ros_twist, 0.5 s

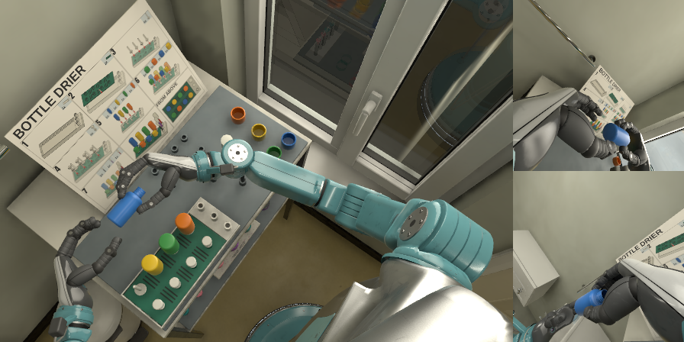R 543 -93 233, 7 100 0, 96 -7 26, 29, tips 15 23 125, 21 66 126, 4 67 125. L 549 -10 231, -7 -100 0, -96 7 26, 52, tips 15 -13 125, 21 -80 125, 4 -80 125. Base. Camera 216 -3 1035, 18 -31 -93, -85 -53 1

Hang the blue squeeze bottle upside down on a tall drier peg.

right_twist: {linear: {x: 0.000, y: 0.000, z: 0.000}, angular: {x: 0.00, y: 0.00, z: 0.00}}
right_gripper: {position: 0.014}
right_thumb: {thumb_x: -0.002, thumb_y: 0.000, thumb_z: -0.001}
right_index: {index_x: 0.000, index_y: 0.000, index_z: 0.000}
right_middle: {middle_x: 0.000, middle_y: 0.000, middle_z: 0.000}
left_twist: {linear: {x: -0.005, y: -0.036, z: 0.004}, angular: {x: 0.04, y: 0.00, z: 0.00}}
left_gripper: {position: 0.042}
left_thumb: {thumb_x: 0.000, thumb_y: -0.010, thumb_z: 0.000}
left_index: {index_x: 0.000, index_y: 0.009, index_z: 0.000}
left_middle: {middle_x: 0.000, middle_y: 0.008, middle_z: 0.000}
cmd_vel: {linear: {x: 0.000, y: 0.000}, angular: {z: 0.000}}
